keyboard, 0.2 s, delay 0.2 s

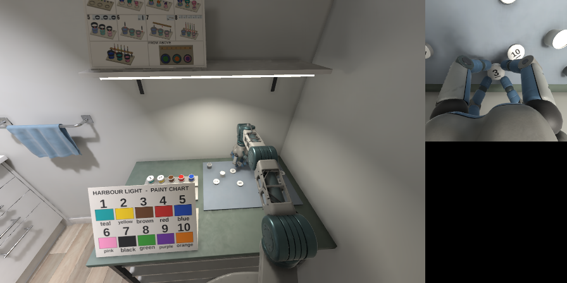R 177 710 733, 0 100 0, -75 0 66, 35, tips 0 -27 157, 26 0 157, 0 27 157, -27 0 157. Base. Camera 1565, 0 59 81, 100 0 0

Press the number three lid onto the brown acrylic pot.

> a30 r6 s6 i1 x15
